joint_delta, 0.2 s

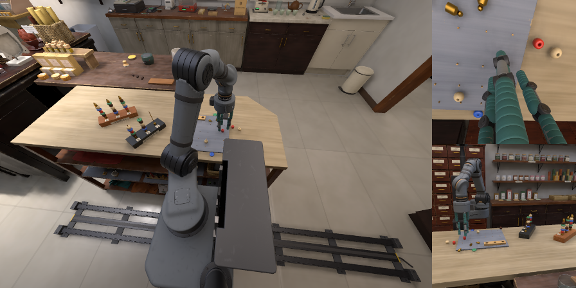R joints 75 39 22 106 -16 60 -90, -36 -472 56, 0 -1 -100, -64 -77 1, 42. Torso joints 677. Camera -53 96 661, 6 -59 -81, -100 -10 0

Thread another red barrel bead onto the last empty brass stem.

R497504508506506483504486
